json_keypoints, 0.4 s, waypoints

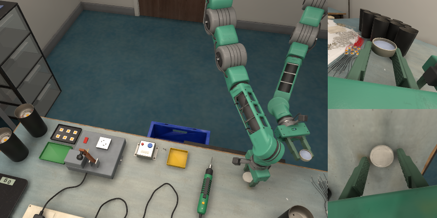R 591 -178 764, 0 0 -100, -100 1 0, 58. L 602 -10 910, 100 0 0, 0 -100 0, 41. Base. Camera 946 -565 1751, -61 7 -79, 13 99 -1
{"right": {"points": [591.2, -177.5, 884.2, 629.9, -177.9, 764.1, 551.8, -177.3, 764.3]}, "left": {"points": [481.9, -10.0, 910.2, 602.0, -40.7, 909.6, 601.9, 20.8, 909.7]}, "base": [0.0, 0.0, 0.000]}

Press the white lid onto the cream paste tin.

{"right": {"points": [589.5, -178.8, 883.1, 608.4, -178.9, 763.1, 570.5, -178.6, 763.1]}, "left": {"points": [481.7, -9.9, 910.1, 601.7, -36.1, 909.6, 601.7, 16.4, 909.7]}, "base": [0.0, -0.1, 0.000]}
